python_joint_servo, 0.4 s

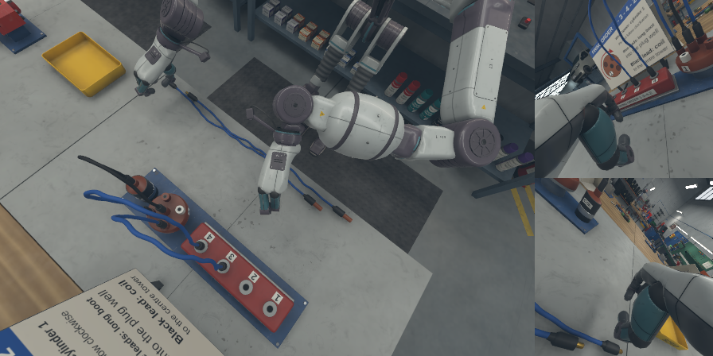R joints 100 58 -86 107 37 -76 60, 775 -348 56, 2 -28 -96, 99 -14 6, 13, tips 25 34 133, 26 82 135, 9 54 92. L joints 89 35 -70 102 16 -100 76, 832 176 97, 18 26 -95, -86 -42 -28, 17, tips 24 -32 134, 25 -84 135, 9 -54 92. Torso joints 465. Base. Camera 994 231 719, -31 -16 -94, -64 77 8
right.servo_j([1.750, 1.014, -1.509, 1.870, 0.642, -1.328, 1.052])
right.gripper.move(0.013)
right.move_thumb(0.025, 0.034, 0.133)
right.move_index(0.026, 0.082, 0.135)
right.move_middle(0.009, 0.054, 0.092)
left.servo_j([1.558, 0.609, -1.218, 1.774, 0.276, -1.747, 1.331])
left.gripper.move(0.017)
left.move_thumb(0.024, -0.032, 0.134)
left.move_index(0.025, -0.084, 0.135)
left.move_middle(0.009, -0.054, 0.092)
torso.move(0.465)
base.move(0.000, 0.000, 0.000)

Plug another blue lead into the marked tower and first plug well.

right.servo_j([1.784, 1.018, -1.577, 1.920, 0.593, -1.417, 0.979])
right.move_thumb(0.024, 0.035, 0.133)
right.move_index(0.026, 0.081, 0.135)
right.move_middle(0.009, 0.054, 0.093)
left.servo_j([1.582, 0.707, -1.297, 1.853, 0.348, -1.719, 1.105])
left.move_thumb(0.024, -0.031, 0.133)
